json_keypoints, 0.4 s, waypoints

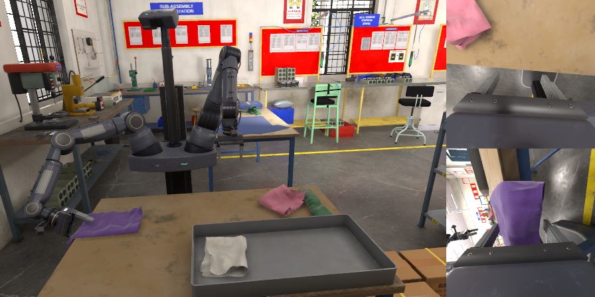R 498 -339 -20, 14 90 -41, -6 -40 -91, 95. L 331 281 197, 0 0 -100, -1 -100 0, 90. Base. Camera 1577 139 665, -94 8 -32, 10 100 -3
{"right": {"points": [481.4, -447.6, 28.9, 501.3, -316.1, 32.9, 493.9, -362.1, -72.3]}, "left": {"points": [330.9, 281.3, 317.2, 330.2, 226.0, 197.4, 330.9, 335.9, 197.1]}, "base": [0.0, 0.0, 0.000]}

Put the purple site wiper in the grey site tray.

{"right": {"points": [482.8, -444.7, 40.9, 501.6, -313.0, 44.4, 494.9, -359.5, -60.6]}, "left": {"points": [330.8, 280.6, 318.0, 330.4, 225.5, 198.1, 330.6, 335.4, 198.0]}, "base": [-0.1, -0.1, 0.000]}
